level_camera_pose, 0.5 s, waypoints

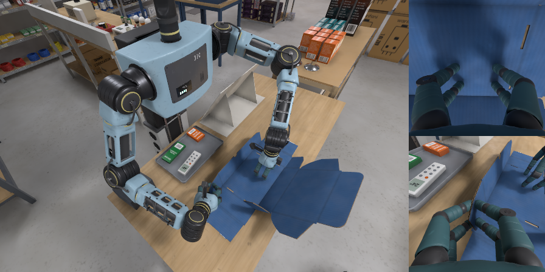R -7 719 357, 27 56 79, 96 -11 -25, 0, tips 18 -11 129, 19 2 129, -19 3 128, -19 -9 130. L 225 749 457, 0 100 0, 65 0 76, 55, tips 19 34 131, 19 -37 131, -19 -32 131, -19 36 131. Base. Camera 1566, -4 74 67, 100 6 0
R498680339527556579596489475000t500500500i500500500m500500500r500500500 L556687364500600500565500576055t500500500i500500500m500500500r500500500 B500500500

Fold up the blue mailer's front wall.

R499680338538540583576537447000t500526484i500466471m500466470r500541465 L557690365500600500565500576054t500504501i500507500m500498500r500492500
